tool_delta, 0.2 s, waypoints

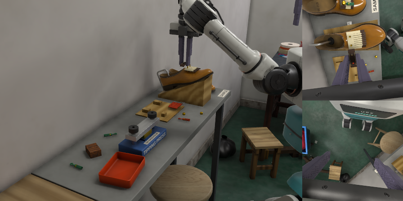R 632 205 1267, 0 100 0, -99 0 -12, 128. L 142 383 1321, 0 100 0, 87 0 -49, 19. Base. Camera 570, 0 39 92, 100 0 0

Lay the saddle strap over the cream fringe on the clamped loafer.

R500500500 L512501502500500500499 B500500500
